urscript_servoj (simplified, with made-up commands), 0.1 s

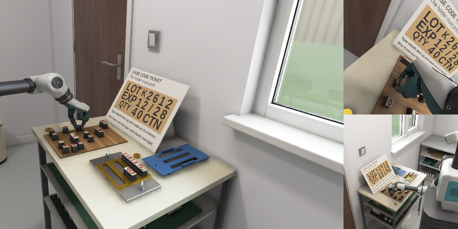R joints 6 8 83 -6 -54 24, 479 -324 35, 0 0 -100, 94 -35 0, 4, tips 15 32 124, 16 59 125, 7 44 67, -10 40 59, -21 40 53. Torso joints 461. Base. Camera -184 -1095 458, 85 42 -33, 48 -87 11
servoj([0.1056, 0.1454, 1.4475, -0.1073, -0.9508, 0.4261])
rq_move(245)
set_thumb([0.015, 0.032, 0.124])
set_index([0.016, 0.059, 0.125])
set_middle([0.007, 0.044, 0.067])
set_ring([-0.010, 0.040, 0.059])
set_little([-0.021, 0.040, 0.053])
set_torso([0.461])
set_base([0.000, 0.000, 0.0000])

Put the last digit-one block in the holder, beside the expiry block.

servoj([0.1050, 0.1462, 1.4469, -0.1061, -0.9500, 0.4260])
rq_move(255)
set_thumb([0.016, 0.047, 0.119])
set_index([0.018, 0.045, 0.121])
set_middle([0.007, 0.044, 0.064])
set_ring([-0.010, 0.041, 0.057])
set_little([-0.021, 0.040, 0.052])
set_base([0.000, 0.000, -0.0002])
